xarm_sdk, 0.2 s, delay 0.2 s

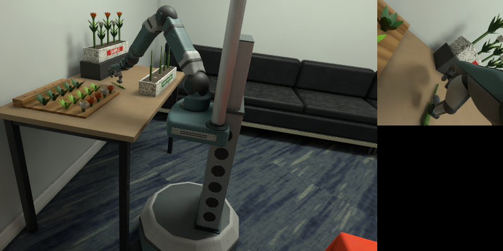R 610 -357 799, 18 -21 -96, 85 -46 26, 29, tips 16 17 107, 16 77 108, 7 44 74. Base. Camera -68 1117 1281, 11 -90 -43, -98 -18 11
arm.set_servo_cartesian([609.5, -356.9, 799.4, 164.6, 5.6, 60.3])
arm.set_gripper_position(256)
arm.move_thumb(16.0, 16.5, 107.1)
arm.move_index(16.3, 77.4, 107.8)
arm.move_middle(6.6, 43.6, 73.8)
base.move(0.0, 0.0, 0.0)

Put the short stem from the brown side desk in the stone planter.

arm.set_servo_cartesian([597.5, -353.6, 798.3, 165.9, -7.4, 49.1])
arm.move_thumb(15.3, 16.7, 107.7)
arm.move_index(16.4, 77.3, 107.7)
arm.move_middle(6.6, 43.6, 74.0)
